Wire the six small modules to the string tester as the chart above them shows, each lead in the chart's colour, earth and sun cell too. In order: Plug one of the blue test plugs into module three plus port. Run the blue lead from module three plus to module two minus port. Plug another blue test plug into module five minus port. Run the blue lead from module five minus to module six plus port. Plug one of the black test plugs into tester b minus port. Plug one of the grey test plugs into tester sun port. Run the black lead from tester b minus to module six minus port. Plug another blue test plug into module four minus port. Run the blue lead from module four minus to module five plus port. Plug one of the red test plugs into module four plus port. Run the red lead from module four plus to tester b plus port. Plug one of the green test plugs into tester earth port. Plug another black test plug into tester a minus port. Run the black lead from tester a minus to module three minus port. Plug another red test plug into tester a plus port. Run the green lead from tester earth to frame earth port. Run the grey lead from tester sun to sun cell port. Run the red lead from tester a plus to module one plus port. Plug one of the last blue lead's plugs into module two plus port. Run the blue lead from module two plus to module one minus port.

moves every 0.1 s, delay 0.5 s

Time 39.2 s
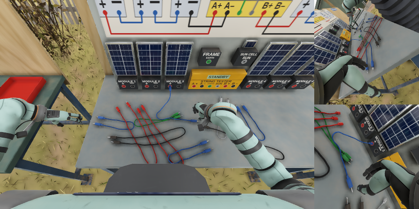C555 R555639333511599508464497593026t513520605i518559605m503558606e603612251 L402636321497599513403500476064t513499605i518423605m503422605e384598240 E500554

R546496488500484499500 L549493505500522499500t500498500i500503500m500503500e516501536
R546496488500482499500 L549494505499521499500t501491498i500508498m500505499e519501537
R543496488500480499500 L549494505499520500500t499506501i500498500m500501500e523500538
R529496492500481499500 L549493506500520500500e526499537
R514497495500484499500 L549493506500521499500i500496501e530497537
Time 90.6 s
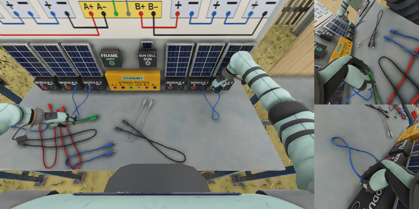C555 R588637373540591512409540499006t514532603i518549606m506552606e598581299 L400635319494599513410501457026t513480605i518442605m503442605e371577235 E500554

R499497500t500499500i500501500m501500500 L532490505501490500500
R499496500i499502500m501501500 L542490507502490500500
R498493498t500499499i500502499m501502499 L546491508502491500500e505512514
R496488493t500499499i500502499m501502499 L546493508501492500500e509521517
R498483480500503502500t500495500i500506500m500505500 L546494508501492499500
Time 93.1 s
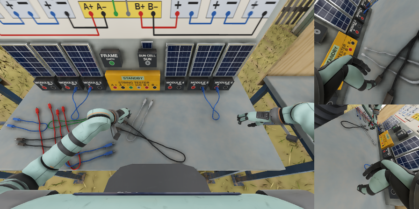C555 R604635320506599513409500542027t513520605i518559605m504559605e628585235 L461645331486598515442504419026t513480605i518442605m503442605e401611254 E500554

L499499500
hold
hold
L499505499500499500500
L499511499
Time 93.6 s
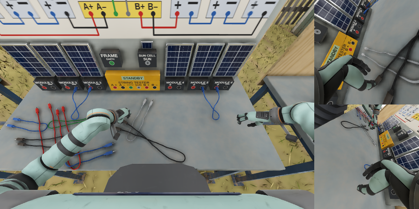C555 R604635320506599513409500542027t513520605i518559605m504559605e628585235 L460645331486598515442504419026t513480605i518442605m503442605e401611254 E500554

L500513500500499499500
L499514500
L499512499
L499509499
L499506499
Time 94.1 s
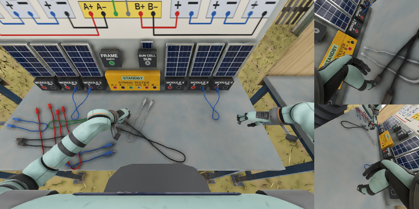C555 R604635320506599513409500542027t513520605i518559605m504559605e628585235 L460647331486598515442504418026t513480605i518442605m503442605e401612254 E500554

L500503499
hold
L499501500
hold
hold
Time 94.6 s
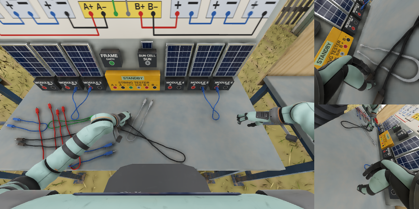C555 R604635320506599513409500542027t513520605i518559605m504559605e628585235 L460654331487598514443504418026t513480605i518442605m503442605e402613252 E500554

Lt501495500i500505500m500504500
hold
Li500506500m500505500
Lt501494500i500506500m500505500
Li500506500m500505500
Lt501494500i500506500m500505500
Lt501494499i500507499m500505500
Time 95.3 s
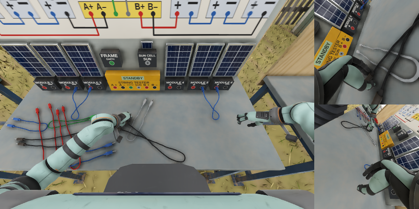C555 R604635320506599513409500542027t513520605i518559605m504559605e628585235 L460654331487598514443504418025t512480605i518442605m503443605e403613252 E500554

Lt501498499i500503499m500505500
Lt501493498i500505498m500501499
Lt502486496i499509497m501502498
Lt503479493i499513495m501504497
Lt503479492m500506497
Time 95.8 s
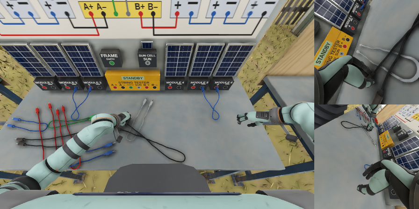C555 R604635320506599513409500542027t513520605i518559605m504559605e628585235 L460654331487598514443504418012t512475605i518451606m503450605e403613252 E500554

Lt503480493i499514494
hold
L498498499
L498494499
L499483500
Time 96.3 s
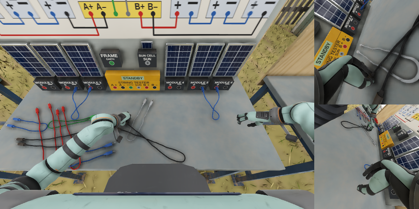C555 R604635320506599513409500542027t513520605i518559605m504559605e628585235 L460654331487598515443505418008t512473604i518452606m504451605e403613252 E500554

L500469502501502500500t502486495i499510496m501504498
L501460505501505500500
L502455507501508499500t502485495i499511496
L505454509501509499500t502486495i499510496
L508455511501510499500t502484495i499511496m500505498
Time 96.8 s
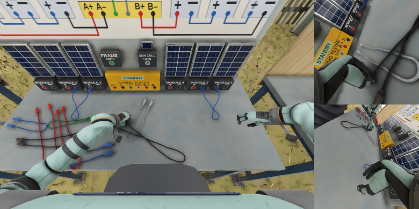C555 R604635320506599513409500542027t513520605i518559605m504559605e628585235 L460653331487598515443505418008t512473604i518452606m503451605e402613252 E500554

L514458513501513498500t502482494i499513495
L521463514501516498500t502480493i499514494m500506497
L527472516502517497500
L534485518502519497500
L537498520502520497500t503482494i499512495m501505498e525499526
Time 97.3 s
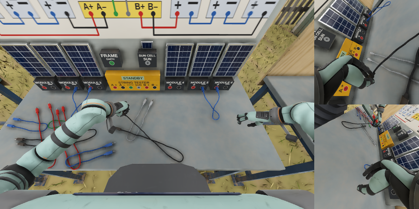C555 R604635320506599513409500542027t513520605i518559605m504559605e628585235 L461635334489598517436506424008t512473604i518452606m504451605e398607262 E500554

L536510520502519496500t503480493i499513494m501506497
L533519520502518496500
L529526520501517497500
L524529522501517497500
L519530524501517497500
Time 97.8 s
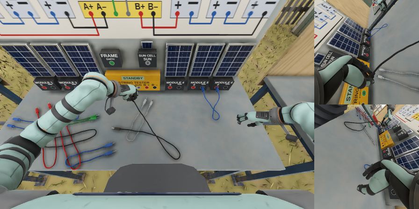C555 R604635320506599513409500542027t513520605i518559605m504559605e629585235 L473616342498598522417511445008t511473604i518453606m503452605e401598280 E500554

L512527524501515497500
L505521521501512497500
L501513516501507498500
L500505511
L499500505500501500500
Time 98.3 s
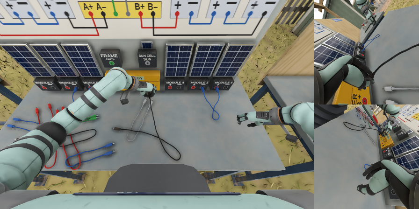C555 R604635320506599513409500542027t513520605i518559605m504559605e628585235 L494627356513597522403517481008t511473604i518453605m504451605e417599291 E500554

L498499501t503486496i499509497m499504499
hold
hold
Li499511496
hold
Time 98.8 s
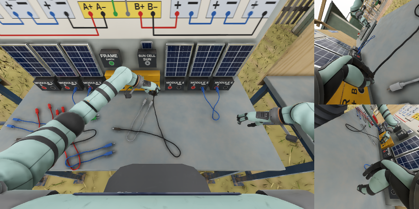C555 R603636320506599513409500542027t513520605i518559605m504559605e628585234 L498637366521596519402521500008t511473604i518453605m504451605e429596298 E500554

L499498500
L500498501
L500498502
L500498504
L499499504
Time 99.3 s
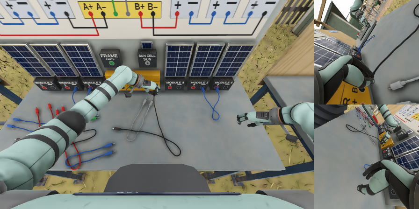C555 R604635320506599513409500542027t513520605i518559605m504559605e628585235 L498637367521596519402521500008t512473605i517452606m503451605e430595299 E500554

L499499503
L499498502
L499498502
L499499502
hold
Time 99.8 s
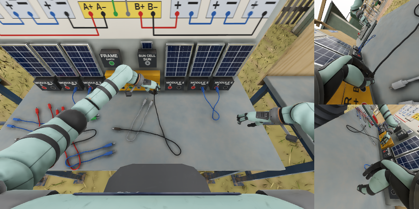C555 R604635320506599513409500542027t513520605i518559605m504559605e628585235 L498637369521596519402521500008t512473605i517452606m503452605e431595300 E500554

Lt501485495m501504498
Lt501483494i500512495m501505497
Lt501485495i500511496m501504498
L499498500t501482494i500513495m500505498
L499498501t501480492i499514494
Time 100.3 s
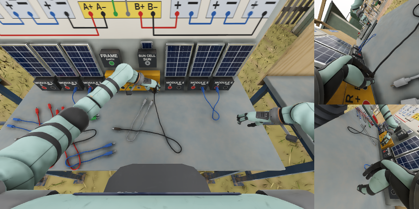C555 R604635320506599513409500542027t513520605i518559605m504559605e628585235 L498637371521596519402521500008t512473605i517452606m503452605e433593301 E500554

L499499502m500506497
L499499503t501480493
L499498503t501481493
hold
hold
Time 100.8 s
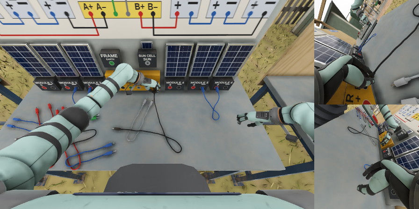C555 R604635320506599513409500542027t513520605i518559605m504559605e628585235 L498637371520596519402521500008t512473605i518452606m503452605e433593301 E500554

hold
L499499501t501485495i500510496m500504498
L499499502t500495499i500504499m500501500
L499498502t500501500i500499500m500499500
Lt499501500i499499500m500499500
L498499497501499500500t499502500i499498500m500498500
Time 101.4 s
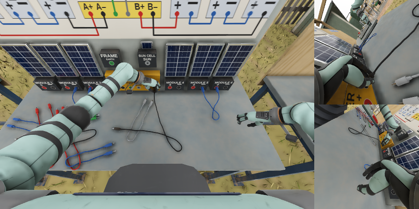C555 R603635320506599513409500542027t513520605i518559605m504559605e628585235 L498637372521596519402521500008t512473605i517452606m503452605e434592302 E500554

L498500492t499502500i500498500m500497500
L498500493t500504500i500494500m500495500
Lt500502499i500495499
Lt501500499
R499499499
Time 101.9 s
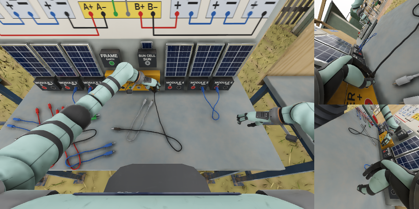C555 R604635320506599513409500542027t513520605i518559605m504559605e628585235 L498637373521596519402521500011t513475605i518451606m503451605e435592303 E500554

Lt500497500i501503500m500502500
L498498499t500496500i501504500m500504500
Li500504500m500504500
Lt500497500i500505500m500505500
Lt500497500i500505500m500505500
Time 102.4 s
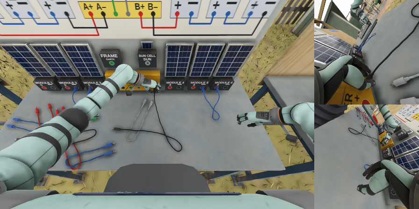C555 R604635320506599513409500542027t513520605i518559605m504559605e628585235 L498638371520596520402521499019t512477604i517445605m503446605e433594300 E500554

Lt500501500i500505500m500499500
Lt501494498i500504498m500503498
Lt502479492i499512494m501508496
Lt503473488i499516492m501510496
Lm501510496
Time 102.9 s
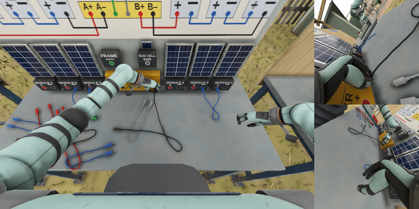C555 R603636320506599513409500542027t513520605i518559605m504559605e628585235 L498638371520596520402521499012t513474604i518449605m503449605e433594300 E500554

Lt503476489m500511495
L498499501t504472486i494516492
L497499504500501501500t504468483i493518491m500513494
L496499507t505465480i494520489m501515493
L495500509i495523488
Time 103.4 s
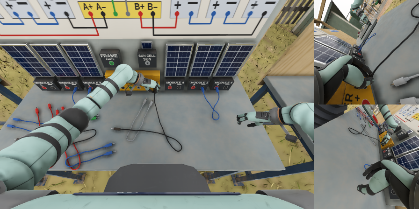C555 R603636320506599513409500542027t513520605i518559605m504559605e628585235 L498638371520596520402521499006t513471603i519453604m504450605e433594300 E500554

L494500512t504469482i497523488m503515493
L494501513t504474486i498520490m504513494
L493502510t502479490i498517492m503512495
L493502510500498500500
L495502511
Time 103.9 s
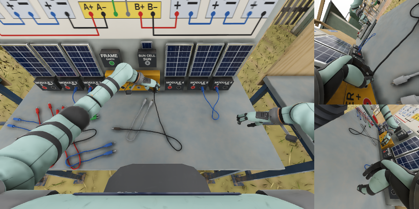C555 R603636320506599513409500542027t513520605i518559605m504559605e628585236 L497637373520596519402520501004t513469603i519453605m501450606e434592303 E500554

L497502512
L498502506
L500505496t502487494i503513495m500508496
L500505495t501492497i503509497m500506497
L499505495t500497499i502506498m500504498
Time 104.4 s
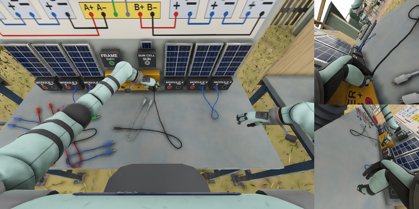C554 R603635321506599514409500542027t513520605i518559605m504559605e628585237 L496637375520596519402520501004t513467603i516451605m503449607e435591305 E500554

Lt500502501i500503499m500503499
hold
Lm500502499
L498501499t501503501i501499500m500499500
L498497500t501509502i501492501m500493500
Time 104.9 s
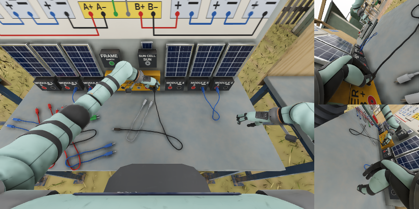C555 R603636320506599513409500542027t513520605i518559605m504559605e628585235 L497636373520596520402521500000t513464602i516454605m504452606e434592302 E500554

L498496500t501514502i501488501m500489500
L499496498i500489500m500490500
L499493496i500494500
L497490493501501500500
L493486484502505502500
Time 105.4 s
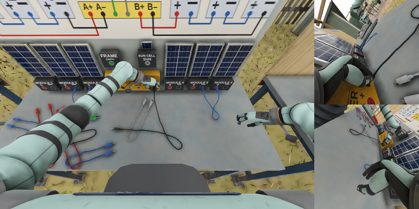C555 R603636320506599513409500542027t513520605i518559605m504559605e628585235 L497636373520596520402520500000t512466603i517454605m503453605e434592302 E500554

L489485476503509504500
L479499479503513505500
L471516486504516506500
L472527494505516505500
L479529499505514504500
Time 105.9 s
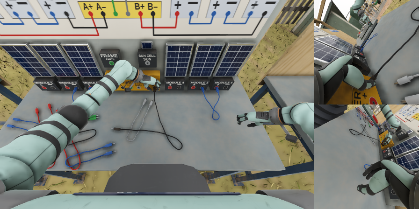C555 R603636320506599513409500542027t513520605i518559605m504559605e628585234 L497633372520596520402520500025t513479605i518442605m503441605e432592301 E500554

L488523500503510504500
L494515499502507503500
L497506499
hold
hold
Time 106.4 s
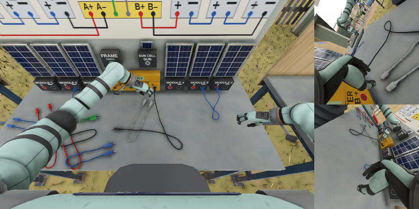C555 R604636320506599513409500542027t513520605i518559605m504559605e628585235 L486637364516596523404510525025t513480605i518441605m503441605e424594298 E500554

L499504499500499500500
L499510499499498501500
L499514500499498501500
L499514500499498500500
L499511499
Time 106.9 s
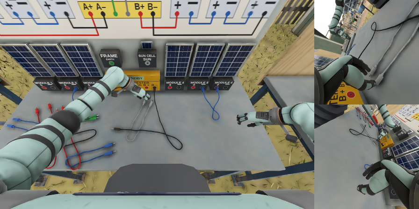C555 R603636320506599513409500542027t513520605i518559605m504559605e628585235 L482645364515596525407505536025t513480605i518441605m503441605e426594298 E500554

L499509498
L499506499
L499503499
R499498499
hold
